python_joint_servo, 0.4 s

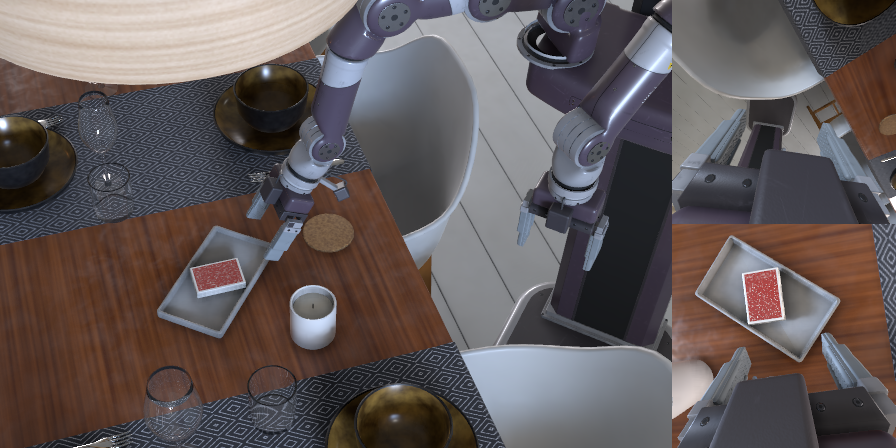R joints 44 73 3 90 -1 -15 0, 434 -549 75, 34 -32 -88, -68 -73 1, 94. L joints -34 31 18 92 0 39 34, 412 -47 282, 0 0 -100, 0 -100 0, 94. Torso joints 792. Camera 1584 157 1530, -62 -30 -73, -46 89 2
right.servo_j([0.770, 1.281, 0.060, 1.568, -0.024, -0.263, 0.001])
right.gripper.move(0.094)
left.servo_j([-0.589, 0.540, 0.315, 1.606, 0.000, 0.681, 0.589])
left.gripper.move(0.094)
torso.move(0.792)

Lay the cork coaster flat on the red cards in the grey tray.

right.servo_j([0.824, 1.176, 0.200, 1.806, -0.030, -0.534, -0.027])
